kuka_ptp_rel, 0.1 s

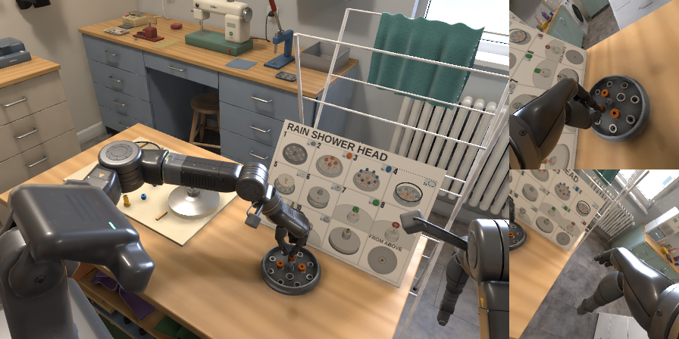R joints 109 49 -58 87 -101 97 -158, 557 -277 254, 0 0 -100, 97 24 0, 96, tips 15 -12 123, 21 106 124, 4 106 125, -13 107 122, -28 104 102. L joints 107 35 -97 88 96 -50 0, 584 69 34, 0 -1 -100, -61 79 -1, 0, tips 15 -38 124, 17 -51 125, 6 -43 69, -10 -41 61, -21 -40 55. Torso joints 190. Base. Camera 61 -323 748, 57 58 -58, 73 -68 3

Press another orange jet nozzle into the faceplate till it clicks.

R: PTP_REL {A1 -0.09, A2 0.13, A3 0.02, A4 0.23, A5 0.03, A6 -0.03, A7 0.10}
L: PTP_REL {A1 1.65, A2 0.17, A3 -0.77, A4 0.44, A5 0.46, A6 -0.18, A7 1.15}
L: GRIP(17.3)
L: SET_thumb({thumb_x 0.2, thumb_y 3.1, thumb_z -0.2})
L: SET_index({index_x -0.1, index_y -4.2, index_z -0.8})
L: SET_ring({ring_x 0.0, ring_y -0.4, ring_z 1.0})
L: SET_little({little_x -0.3, little_y -0.1, little_z 1.0})
